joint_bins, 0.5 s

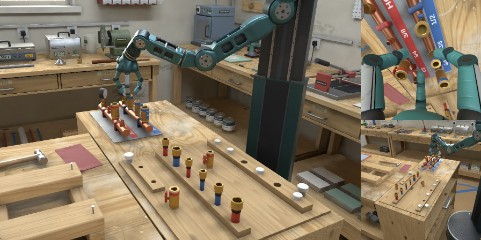R joints 58 49 64 -20 -77 -155, 364 -528 146, -4 -2 -100, -8 100 -2, 53, tips 0 -34 152, 31 18 152, -31 18 152. Torso joints 727. Base. Camera 1513 369 594, -81 -45 -37, -49 87 3

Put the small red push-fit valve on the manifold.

87 113 161 113 104 153 92 128 128 128 128 128 128 128 128 128 128 128 128 128
